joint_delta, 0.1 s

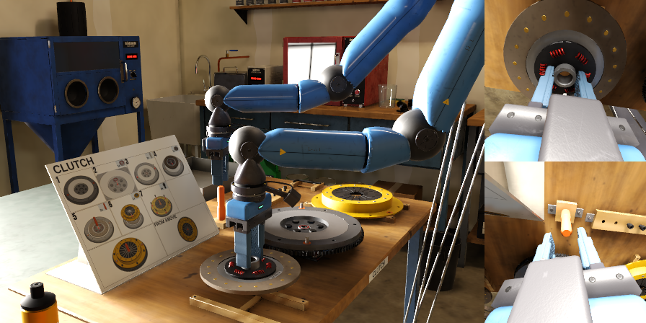R joints -1 35 55 0 -89 13, 635 -204 961, 0 0 -100, -21 -98 0, 40. L joints 4 16 78 0 -94 -34, 533 250 924, 0 0 -100, -49 -87 1, 37. Torso joints 839. Base. Camera 488 1207 1343, 6 -97 -23, -100 -6 -1

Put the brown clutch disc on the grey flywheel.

R501499502500500499500 L452475574500453547464 B500500500
